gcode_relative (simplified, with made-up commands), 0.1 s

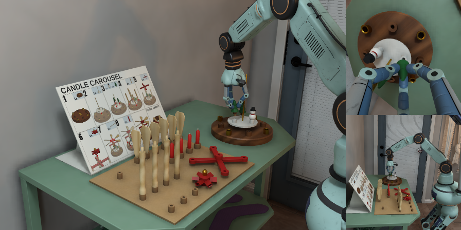R 495 -282 952, -6 -10 -99, 94 34 -9, 13, tips 0 -16 146, 12 7 147, -11 7 145. Base. Camera -200 1002 1436, 58 -74 -35, -79 -62 2

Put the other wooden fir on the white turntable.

G91 G1 X0.0 Y0.0 Z0.0 A0.0 B0.0 C0.0 S0.0
M100 (thumb) 0.0 -2.5 1.6
M100 (index) 2.0 1.0 1.0
M100 (middle) -2.0 2.0 2.0
